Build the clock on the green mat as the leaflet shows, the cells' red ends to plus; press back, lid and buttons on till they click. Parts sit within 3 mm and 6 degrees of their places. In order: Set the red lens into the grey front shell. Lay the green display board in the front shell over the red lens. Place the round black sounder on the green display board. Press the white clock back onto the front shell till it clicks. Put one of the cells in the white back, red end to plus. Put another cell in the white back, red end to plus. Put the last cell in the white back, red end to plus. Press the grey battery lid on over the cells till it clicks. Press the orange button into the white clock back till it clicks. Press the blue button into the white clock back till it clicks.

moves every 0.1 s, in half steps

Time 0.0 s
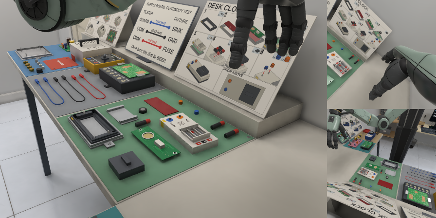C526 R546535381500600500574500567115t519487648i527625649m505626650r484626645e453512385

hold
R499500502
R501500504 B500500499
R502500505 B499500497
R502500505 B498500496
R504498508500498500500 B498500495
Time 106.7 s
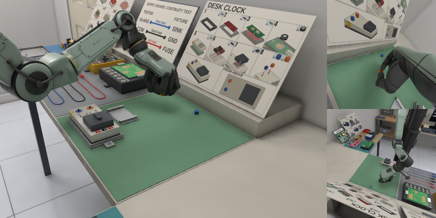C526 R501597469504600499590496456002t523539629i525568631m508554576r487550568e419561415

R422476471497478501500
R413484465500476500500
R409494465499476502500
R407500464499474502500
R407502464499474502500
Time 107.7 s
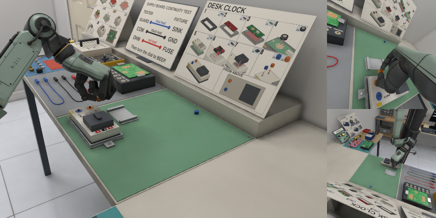C526 R452594450505600500600495502002t523539629i525568631m508554576r487552567e387579378

R454508483498486503500
R473508490499492502500
R489506495
hold
hold
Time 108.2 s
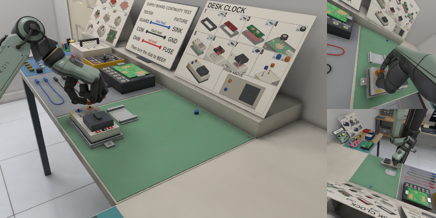C526 R446595448505600500600495507002t523539629i525568631m508554576r487552567e384579372

hold
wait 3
R500502500
R498504499502500501500
R498508499
R500510500
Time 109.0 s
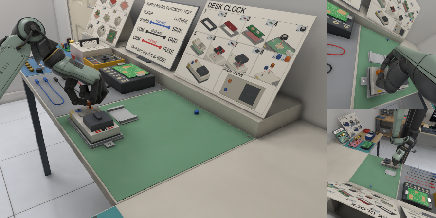C526 R446596448504600501600496507002t523539629i525568631m508554576r487552567e383579371

R500510500
R500510500
R500508500
hold
R500502500
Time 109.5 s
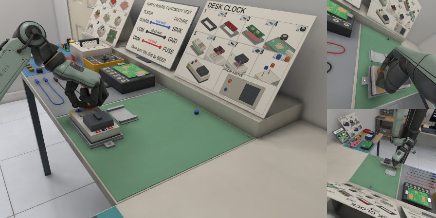C526 R446598448504600501600496507002t523539629i525568631m508554576r487552567e383579370

hold
hold
R500504500
R500506500
R498508499
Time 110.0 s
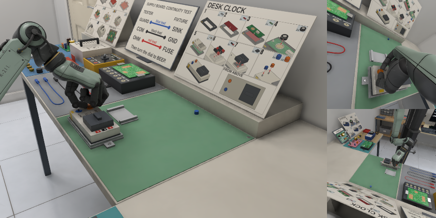C526 R446599448504600501600496507002t522539628i525568630m508554576r487552567e383579370

R498510499
R500510500
R500510500
hold
hold
R500506500
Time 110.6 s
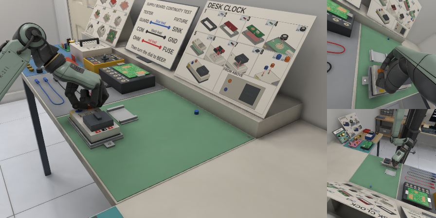C526 R446599448504600501600496507002t522540628i525568630m508554576r487552567e383579370

R498502499
R500498500
R500498500
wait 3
Rt501503499i501497499
R500498500t500501500i500499500
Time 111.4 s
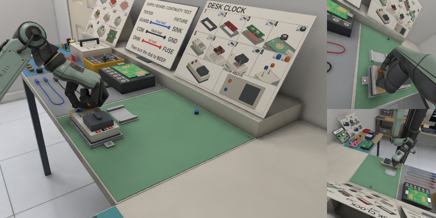C526 R446599448504600501600496507002t523539628i524568630m508554576r487552567e383579370

Rt500499500i500501500
hold
Rt500499499i500501499
Rt500499499
Rt500495501i499505500m500500501r500500501
Rt500495500i499507500m500499506r500498505
Rt500498500m500500507r500499506
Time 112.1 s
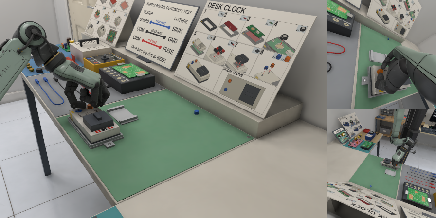C526 R446599448504600501600496507011t522534629i524574630m508553578r487551569e383579370

Rt500501500m500500507r500499506
R500496500t500503500m500500507r500499506
R500492500t500502500m500499506r500498505
R500490500r500498504
R500488500
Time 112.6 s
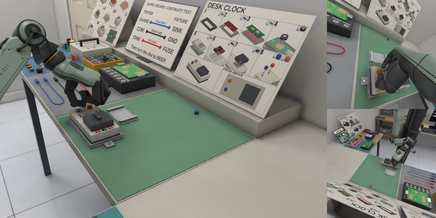C526 R446597448504600501600496507010t522536629i523577630m508552588r487549578e383579371

R500490500m500500501
R500494500r500500501
hold
hold
hold
